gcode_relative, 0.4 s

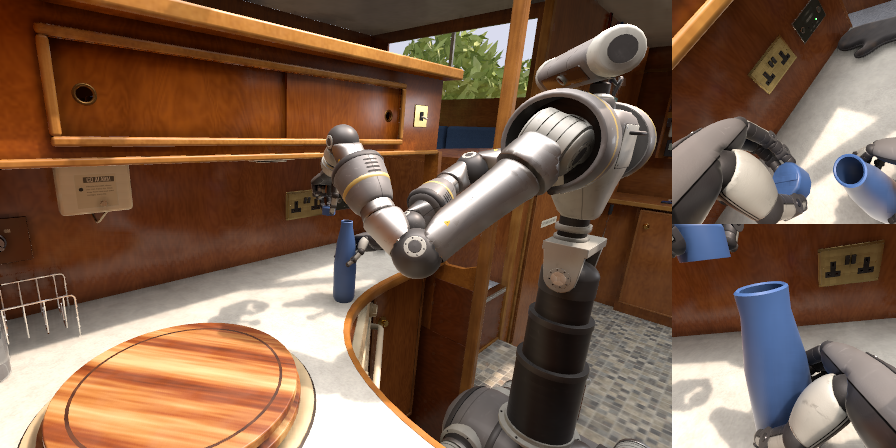R 479 320 998, 20 72 -67, 97 -26 1, 48, tips 13 9 105, 18 69 105, 3 71 105, -10 72 102, -23 67 92. L 505 356 1138, 0 1 -100, -94 34 0, 26, tips 12 -19 104, 20 -57 105, 4 -58 105, -8 -36 47, -18 -35 43. Camera -211 991 1345, 71 -66 -25, -67 -74 4

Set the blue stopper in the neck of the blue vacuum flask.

T1 G91 G1 X0.0 Y0.0 Z0.0 A0.0 B0.0 C0.0 S33.8
T2 G91 G1 X-7.5 Y-8.0 Z10.8 A0.0 B0.0 C16.2 S11.1
